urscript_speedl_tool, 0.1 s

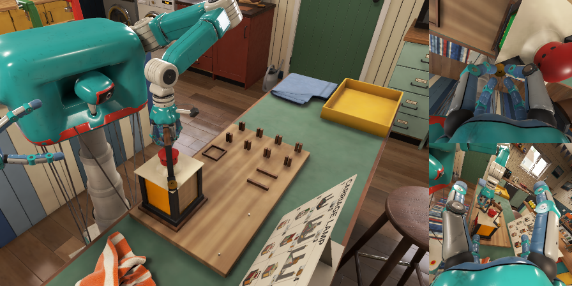R -340 354 499, 71 7 70, 66 26 -70, 126, tips 0 -73 123, 72 0 123, 0 72 123, -72 0 123. L -135 555 745, 0 100 -7, 58 -6 -82, 22, tips 0 18 122, 18 0 122, 0 -17 122, -17 0 122. Camera 1628, 1 60 80, 100 -2 0

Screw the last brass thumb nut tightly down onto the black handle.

speedl(in_tool([0.000, 0.000, 0.000, 0.00, 0.00, 0.00]), a=5) # right
rq_move(0) # right
set_thumb([0.000, 0.000, 0.000]) # right
set_index([0.000, 0.000, 0.000]) # right
set_middle([0.000, 0.000, 0.000]) # right
set_ring([0.000, 0.000, 0.000]) # right
speedl(in_tool([0.074, -0.015, -0.144, 0.03, 0.02, 0.00]), a=5) # left
rq_move(164) # left
set_thumb([0.000, 0.048, 0.006]) # left
set_index([0.052, 0.000, 0.005]) # left
set_middle([0.000, -0.051, 0.005]) # left
set_ring([-0.055, 0.000, 0.005]) # left
